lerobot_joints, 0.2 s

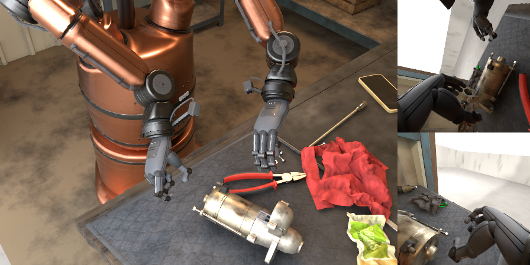R joints 30 42 32 110 53 -54 -9, 601 -262 85, 60 22 -77, 34 -94 -1, 24, tips 13 14 91, 14 64 91, 5 37 63, -8 34 55. L joints -28 63 -25 61 -109 -32 67, 682 -98 140, 44 -10 -89, -32 91 -26, 58, tips 12 -4 104, 18 -75 105, 3 -75 105, -10 -75 102. Torso joints 24. Camera 1033 -567 750, -56 46 -69, 63 78 0
{"right_j1.pos": 29.9, "right_j2.pos": 42.2, "right_j3.pos": 32.5, "right_j4.pos": 109.8, "right_j5.pos": 53.2, "right_j6.pos": -54.1, "right_j7.pos": -9.3, "right_grip.pos": 30, "right_thumb_x.pos": 13.3, "right_thumb_y.pos": 14.1, "right_thumb_z.pos": 91.1, "right_index_x.pos": 13.6, "right_index_y.pos": 64.1, "right_index_z.pos": 91.4, "right_middle_x.pos": 5.2, "right_middle_y.pos": 36.9, "right_middle_z.pos": 62.6, "right_ring_x.pos": -8.3, "right_ring_y.pos": 33.5, "right_ring_z.pos": 55.2, "left_j1.pos": -28.4, "left_j2.pos": 63.2, "left_j3.pos": -25.2, "left_j4.pos": 61.4, "left_j5.pos": -108.8, "left_j6.pos": -31.6, "left_j7.pos": 67.4, "left_grip.pos": 72, "left_thumb_x.pos": 12.1, "left_thumb_y.pos": -3.9, "left_thumb_z.pos": 104.4, "left_index_x.pos": 18.0, "left_index_y.pos": -74.8, "left_index_z.pos": 105.2, "left_middle_x.pos": 3.3, "left_middle_y.pos": -74.8, "left_middle_z.pos": 105.2, "left_ring_x.pos": -10.5, "left_ring_y.pos": -75.2, "left_ring_z.pos": 102.4, "t1.pos": 24.1}

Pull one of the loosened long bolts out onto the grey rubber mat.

{"right_j1.pos": 29.6, "right_j2.pos": 43.1, "right_j3.pos": 32.2, "right_j4.pos": 109.2, "right_j5.pos": 52.7, "right_j6.pos": -54.2, "right_j7.pos": -9.1, "right_grip.pos": 11, "right_thumb_x.pos": 14.1, "right_thumb_y.pos": 25.3, "right_thumb_z.pos": 90.5, "right_index_x.pos": 14.1, "right_index_y.pos": 55.6, "right_index_z.pos": 91.5, "right_middle_x.pos": 4.9, "right_middle_y.pos": 36.7, "right_middle_z.pos": 62.7, "right_ring_x.pos": -8.3, "right_ring_y.pos": 33.2, "right_ring_z.pos": 55.8, "left_j1.pos": -28.4, "left_j2.pos": 63.2, "left_j3.pos": -25.2, "left_j4.pos": 61.4, "left_j5.pos": -108.8, "left_j6.pos": -31.6, "left_j7.pos": 67.4, "left_grip.pos": 73, "left_thumb_x.pos": 12.1, "left_thumb_y.pos": -4.2, "left_thumb_z.pos": 104.4, "left_index_x.pos": 18.0, "left_index_y.pos": -74.9, "left_index_z.pos": 105.2, "left_middle_x.pos": 3.4, "left_middle_y.pos": -74.2, "left_middle_z.pos": 105.2, "left_ring_x.pos": -10.5, "left_ring_y.pos": -75.4, "left_ring_z.pos": 102.4, "t1.pos": 24.1}
